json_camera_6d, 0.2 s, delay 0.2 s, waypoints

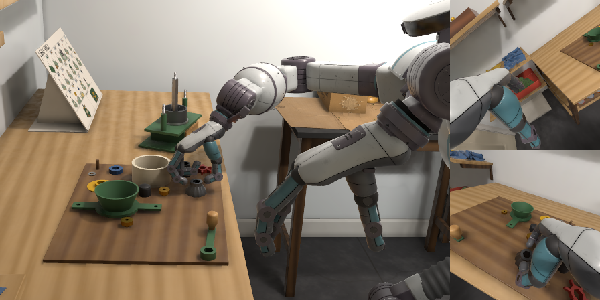R -75 90 1483, 2 100 4, -98 3 -19, 25, tips 24 27 133, 25 90 135, 9 54 93. L 126 115 747, -5 93 37, 100 3 5, 119, tips 21 13 152, 30 -130 154, 6 -130 154. Base. Camera 665, 5 -93 -37
{"right": {"position": [-0.075, 0.090, 1.483], "rotation": [0.189, 0.037, -0.981, -0.982, 0.027, -0.188], "gripper": 0.025, "thumb": [0.024, 0.027, 0.133], "index": [0.025, 0.090, 0.135], "middle": [0.009, 0.054, 0.093]}, "left": {"position": [0.126, 0.115, 0.747], "rotation": [-0.035, -0.371, 0.928, 0.998, 0.033, 0.051], "gripper": 0.119, "thumb": [0.021, 0.013, 0.152], "index": [0.030, -0.130, 0.154], "middle": [0.006, -0.130, 0.154]}, "base": [0.000, 0.000, 0.000]}

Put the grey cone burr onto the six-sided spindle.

{"right": {"position": [-0.075, 0.090, 1.483], "rotation": [0.190, 0.048, -0.981, -0.982, 0.022, -0.189], "gripper": 0.014, "thumb": [0.024, 0.035, 0.133], "index": [0.026, 0.081, 0.135], "middle": [0.009, 0.054, 0.092]}, "left": {"position": [0.126, 0.114, 0.747], "rotation": [-0.036, -0.370, 0.928, 0.998, 0.033, 0.052], "gripper": 0.119, "thumb": [0.021, 0.013, 0.152], "index": [0.030, -0.130, 0.154], "middle": [0.006, -0.130, 0.154]}, "base": [0.000, 0.000, 0.000]}
